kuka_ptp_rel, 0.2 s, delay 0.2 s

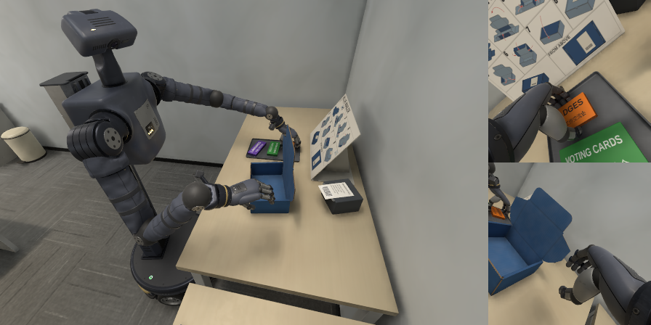R joints 10 13 19 125 45 -79 -24, 523 -266 194, 43 19 -88, 80 37 47, 42, tips 14 18 124, 21 75 125, 4 75 125, -13 75 122, -27 77 109. L joints 59 35 -67 57 62 -43 8, 706 278 20, 0 -1 -100, -97 23 0, 55, tips 15 -12 125, 21 -82 125, 4 -82 125, -12 -81 122, -27 -80 109. Torso joints 662. Base. Camera 513 -735 721, -5 79 -62, 100 2 -6

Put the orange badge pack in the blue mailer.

R: GRIP(41.4)
L: PTP_REL {A1 1.34, A2 1.28, A3 0.59, A4 2.77, A5 -0.22, A6 -2.69, A7 1.21}
L: GRIP(38.8)
L: SET_index({index_x 0.0, index_y 1.1, index_z -0.4})
L: SET_middle({middle_x 0.0, middle_y 1.3, middle_z 0.2})
